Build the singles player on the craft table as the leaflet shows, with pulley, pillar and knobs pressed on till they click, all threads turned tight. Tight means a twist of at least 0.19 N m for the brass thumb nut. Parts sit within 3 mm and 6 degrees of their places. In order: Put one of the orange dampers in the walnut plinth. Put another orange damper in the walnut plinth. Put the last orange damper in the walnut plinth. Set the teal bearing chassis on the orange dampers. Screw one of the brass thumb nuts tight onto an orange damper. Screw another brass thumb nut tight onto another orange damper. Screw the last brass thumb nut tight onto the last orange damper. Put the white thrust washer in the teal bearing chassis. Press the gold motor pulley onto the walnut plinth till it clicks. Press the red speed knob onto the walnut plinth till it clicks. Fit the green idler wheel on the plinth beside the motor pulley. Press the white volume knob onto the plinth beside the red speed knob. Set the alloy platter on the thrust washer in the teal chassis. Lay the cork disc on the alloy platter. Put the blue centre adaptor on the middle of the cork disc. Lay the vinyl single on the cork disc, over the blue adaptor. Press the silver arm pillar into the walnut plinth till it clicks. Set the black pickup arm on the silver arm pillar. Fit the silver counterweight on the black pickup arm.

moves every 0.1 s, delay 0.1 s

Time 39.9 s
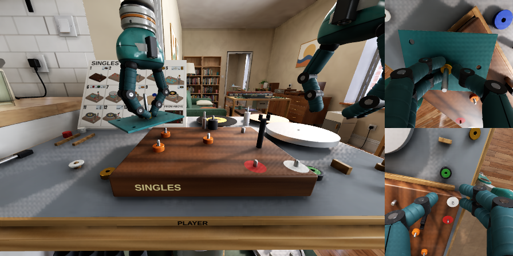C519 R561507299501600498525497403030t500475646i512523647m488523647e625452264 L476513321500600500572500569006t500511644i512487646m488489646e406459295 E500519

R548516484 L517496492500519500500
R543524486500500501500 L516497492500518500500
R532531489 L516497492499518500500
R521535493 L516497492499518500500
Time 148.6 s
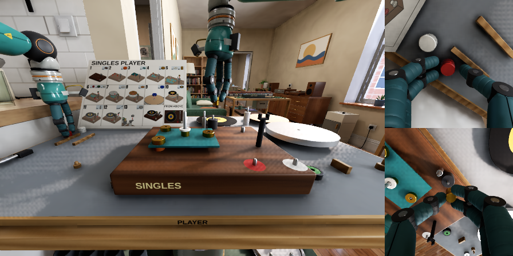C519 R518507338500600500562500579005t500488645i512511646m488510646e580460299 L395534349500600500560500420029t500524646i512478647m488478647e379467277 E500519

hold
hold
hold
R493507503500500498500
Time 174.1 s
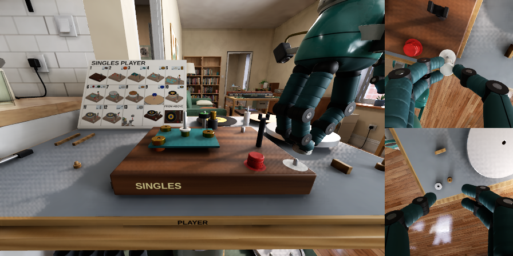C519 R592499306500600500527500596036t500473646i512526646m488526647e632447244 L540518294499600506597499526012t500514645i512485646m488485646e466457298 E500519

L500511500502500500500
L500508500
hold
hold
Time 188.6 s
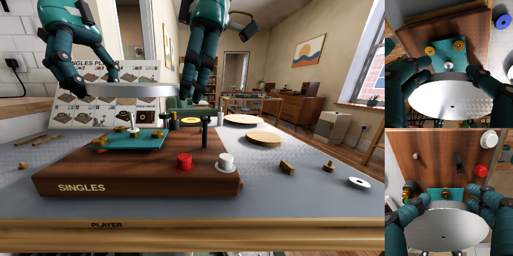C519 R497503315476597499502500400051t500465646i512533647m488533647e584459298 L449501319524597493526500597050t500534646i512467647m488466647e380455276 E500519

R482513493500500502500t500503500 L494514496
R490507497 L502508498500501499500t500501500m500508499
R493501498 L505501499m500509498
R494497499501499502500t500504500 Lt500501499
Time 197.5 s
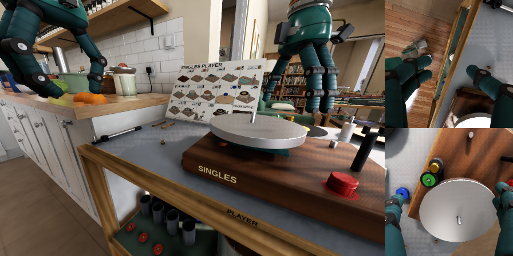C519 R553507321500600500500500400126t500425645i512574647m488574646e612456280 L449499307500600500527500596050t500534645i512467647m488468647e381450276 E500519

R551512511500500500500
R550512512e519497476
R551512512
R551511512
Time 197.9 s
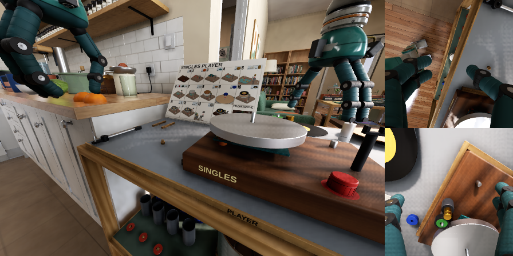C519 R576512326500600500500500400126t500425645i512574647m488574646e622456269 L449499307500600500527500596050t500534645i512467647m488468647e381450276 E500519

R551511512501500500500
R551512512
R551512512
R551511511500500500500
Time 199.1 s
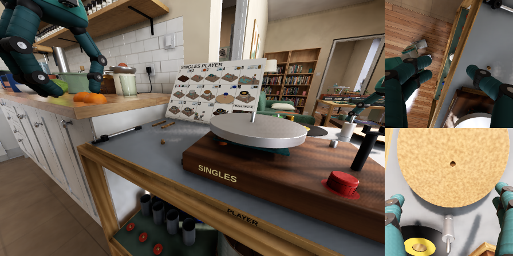C519 R642527338499600499500499400126t500425645i512574647m488574646e625463265 L449499307500600500527500596050t500534645i512467647m488468647e381450276 E500519

R522504506
R512502503
hold
hold
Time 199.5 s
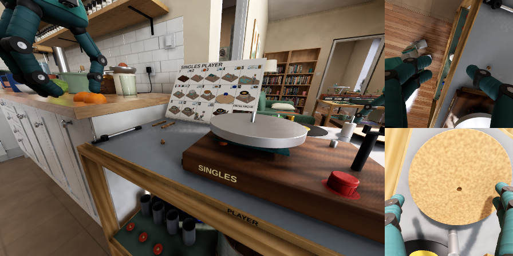C519 R650528340500600500500500400126t500425645i512574647m488574646e621466271 L449499307500600500527500596050t500534645i512467647m488468647e381450276 E500519

hold
Rt500499499i500502499m500502499
Rt500492495i500509496m500509496
Rt500482488i500519489m500519489
Rt500477484i500524485m500524485
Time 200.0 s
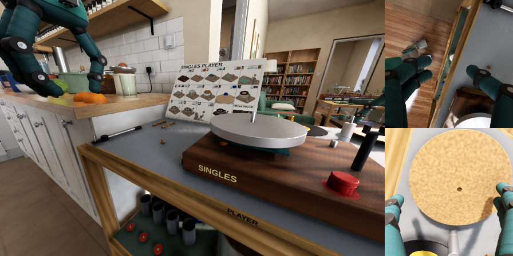C519 R650528340500600500500500400126t500423644i512576646m488576645e621466271 L449499307500600500527500596050t500534645i512467647m488468647e381450276 E500519

Rt500481485i500520486m500520486
hold
hold
hold
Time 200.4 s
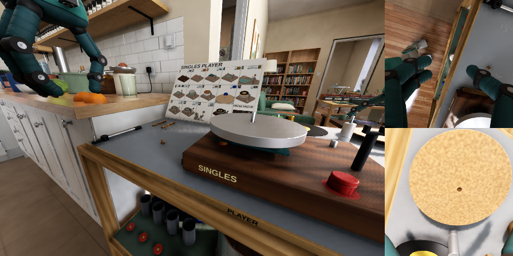C519 R650528340500600500500500400126t500400627i512600631m488600630e621466271 L449499307500600500527500596050t500534645i512467647m488468647e381450276 E500519

Ri500501499
R501504496t500501501m500499501
R501511488t500509507i500493505m500493506
R501516486t500503503i500496502m500496502
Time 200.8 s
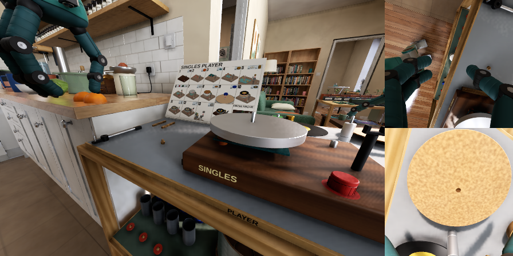C519 R650530338500600500500500400126t500400628i512601630m488599631e623466268 L449499307500600500527500596050t500534645i512467647m488468647e381450276 E500519

R501516491t500509506i500493505m500493505
R500515497t500523512i500482511m500481510
R499513500t500499499i500500499m500502498e499502501
R499509500t500492495i500504497
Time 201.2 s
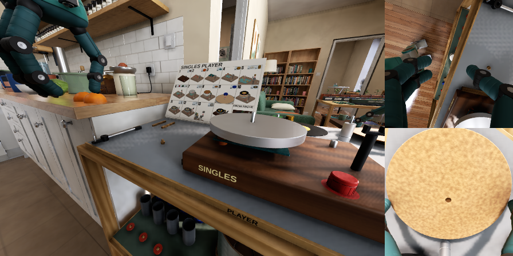C519 R650536335500600500500500400126t500411635i512591636m488590637e625468266 L449499307500600500527500596050t500534645i512467647m488468647e381450276 E500519

Rt500490493i500508494m500508494
Rt500495497i500504497m500504497
Rt500499499i500501499m500501499
Rt500501501
R500500500500501500500t500506504i500494503m500494503
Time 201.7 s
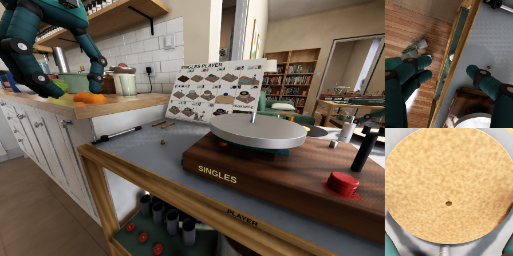C519 R650538335500600500501500400126t500401629i512596632m488596632e625468266 L449499307500600500527500596050t500534645i512467647m488468647e381450276 E500519

Rt500505504
R499500500500501500500t500504504i500495504m500495504
R499500500500500500500t500503503i500495504m500495504
R500500500500499500500t500504503
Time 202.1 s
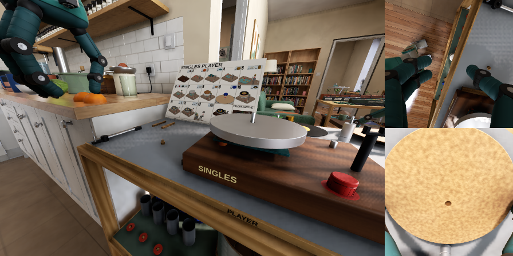C519 R650538335500600500499500400126t500406633i512591635m488591636e625468266 L449499307500600500527500596050t500534645i512467647m488468647e381450276 E500519

Rt500501501i500498501m500498501
Rt500504502i500497501m500497501
Rt500506504i500496502m500496502
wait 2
R500488500
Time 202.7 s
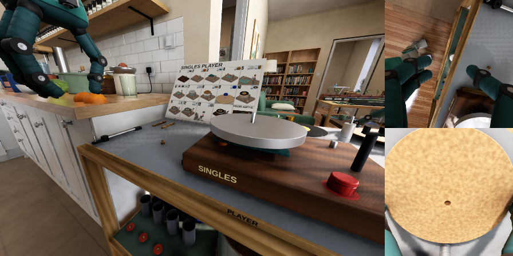C519 R650538335500600500500500400126t500407634i512590636m488589637e625468266 L449499307500600500527500596050t500534645i512467647m488468647e381450276 E500519

R500475500t500505503
R497467499
R492466498t500502501i500497502m500497502
R485467497t500500501i500499502m500499502
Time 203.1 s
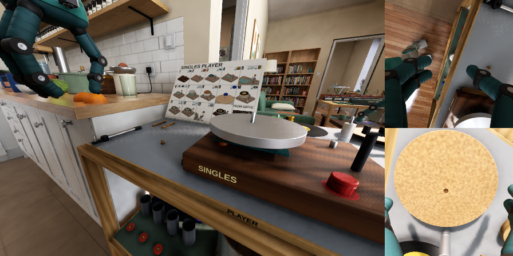C519 R649527335500600500500500400126t500412637i512587638m488586639e625464265 L449499307500600500527500596050t500534645i512467647m488468647e381450276 E500519

R479471496t500501502i500497503m500497503
R473478494t500502502i500496503m500496503
R468483494t500506504i500493504m500493504
R471489494t500507504i500493504m500494504
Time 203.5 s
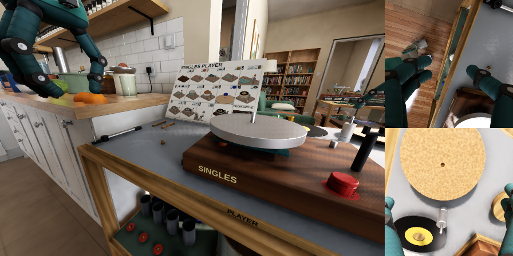C519 R639516333500600500500500400126t500413639i512583641m488583642e628458260 L449499307500600500527500596050t500534645i512467647m488468647e381450276 E500519

R485495497i500494503m500494503
Rt500504503i500495503m500494503
R500501500t500503502i500495502m500494502
Rt500504502i500496502
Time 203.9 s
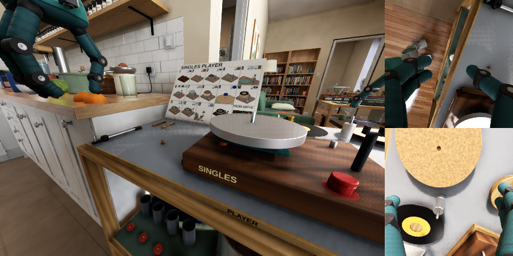C519 R633514333500600500500500400126t500420643i512576645m488576645e628456258 L449499307500600500527500596050t500534645i512467647m488468647e381450276 E500519

R500500500t500505503i500496501m500496501
R500500500t500500499i500504498m500504498
Rt500490494i500513493m500514493
Rt500481487i500522487m500522487
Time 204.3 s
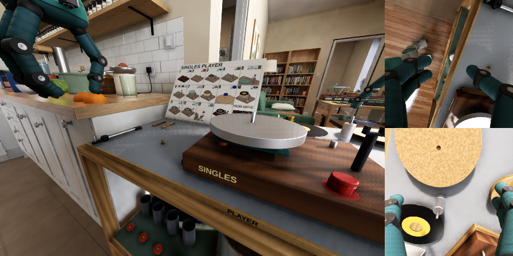C519 R633514333500600500500500400126t500423644i512575646m488574646e628456258 L449499307500600500527500596050t500534645i512467647m488468647e381450276 E500519

Rt500481486i500520487m500520487
Rt500488490i500513491m500513491
hold
hold
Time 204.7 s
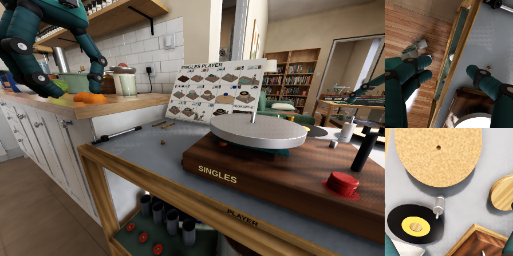C519 R633514333500600500500500400126t500403630i512596632m488596633e629456258 L449499307500600500527500596050t500534645i512467647m488468647e381450276 E500519

hold
R505500501
R511502503
R519513506
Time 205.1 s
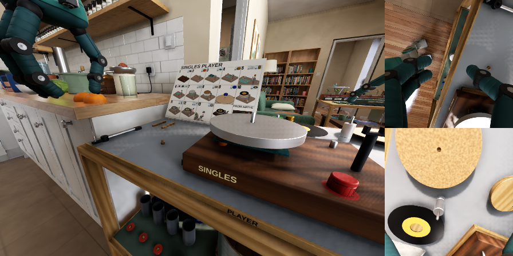C519 R635514333500600500500500400126t500402629i512597632m488596633e628456258 L449499307500600500527500596050t500534645i512467647m488468647e381450276 E500519

R526525509499500500500
R527529509
R524526508
R519520505
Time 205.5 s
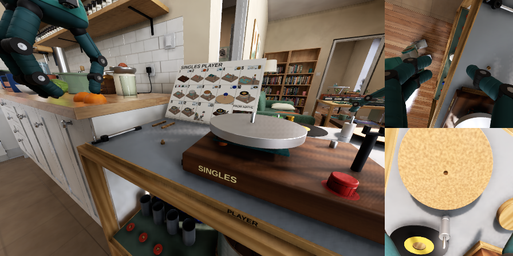C519 R645524336499600499500499400126t500402629i512597632m488596633e626461264 L449499307500600500527500596050t500534645i512467647m488468647e381450276 E500519

R514514504
R508507502
R502503501
hold
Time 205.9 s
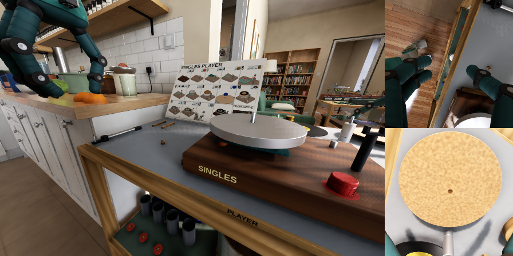C519 R650529337500600499500499400126t500402629i512597632m488596633e623466268 L449499307500600500527500596050t500534645i512467647m488468647e381450276 E500519

hold
R500507499
R500515498
R500517498
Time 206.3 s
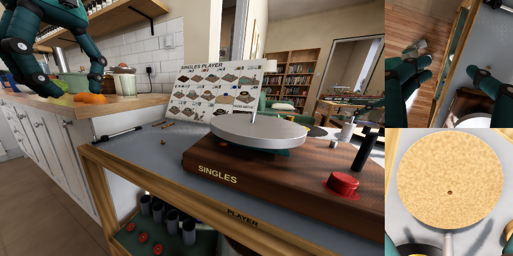C519 R650531337500600499500499400126t500402629i512597632m488596633e624466268 L449499307500600500527500596050t500534645i512467647m488468647e381450276 E500519

R500514499
R500511500
R500509500
R500505500
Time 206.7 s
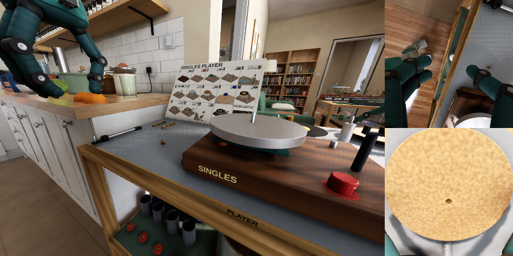C519 R650537336500600499500499400126t500402629i512597632m488596633e624469268 L449499307500600500527500596050t500534645i512467647m488468647e381450276 E500519

hold
hold
R499500500499501500500t500503503i500495503m500495503
R498500500t500504503i500494503
Rt500504504i500495503m500495503
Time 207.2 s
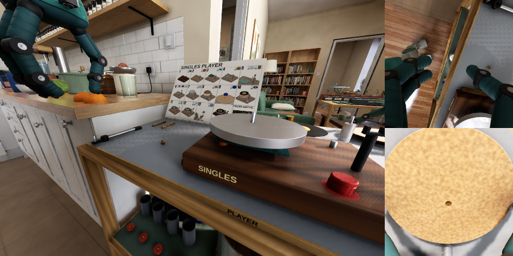C519 R650538336500600499499499400126t500403630i512596633m488595633e623469268 L449499307500600500527500596050t500534645i512467647m488468647e381450276 E500519

Rt500504503i500495503m500495503
R500500500501499500500t500504503i500495504m500494504
Rt500499500i500500501
R500500500500500500500t500502501i500499500m500499500
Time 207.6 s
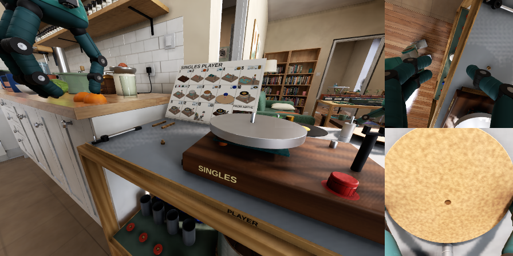C519 R649538336500600499500499400126t500407633i512590636m488590636e624469268 L449499307500600500527500596050t500534645i512467647m488468647e381450276 E500519

Rt500505503i500497501m500498501
Rm500499500
Rt500505503i500496502m500497502
R500499500
R500498500
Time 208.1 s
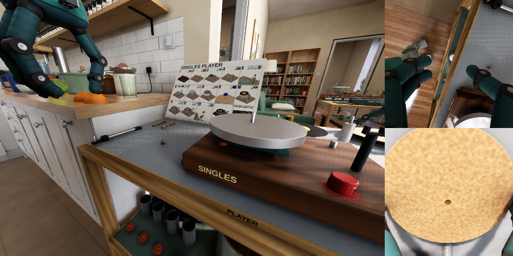C519 R649538336500600499500499400126t500407633i512590636m488590636e623469268 L449499307500600500527500596050t500534645i512467647m488468647e381450276 E500519

R500497500
R500495500
R500495500
R500497500
